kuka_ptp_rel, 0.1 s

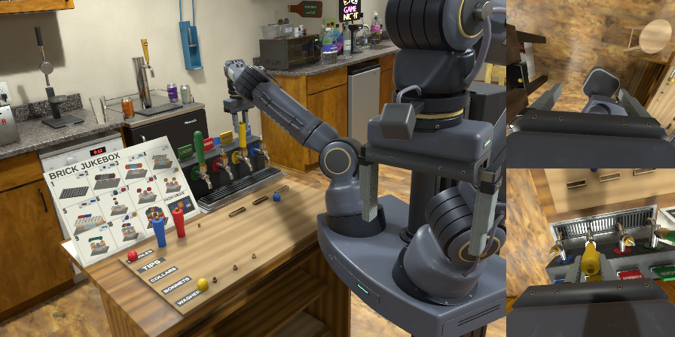R joints 45 40 -77 53 46 91 153, 163 -743 235, 0 0 -100, 96 30 0, 32. L joints -18 -5 -21 79 -22 104 17, 331 369 429, 0 0 -100, 42 -91 0, 110. Torso joints 514. Base. Camera 630 677 674, -31 -87 -38, -93 36 -8

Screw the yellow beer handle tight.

R: PTP_REL {A1 0.01, A2 0.10, A3 -0.21, A4 -0.02, A5 0.23, A6 0.09, A7 2.88}
R: GRIP(42.7)
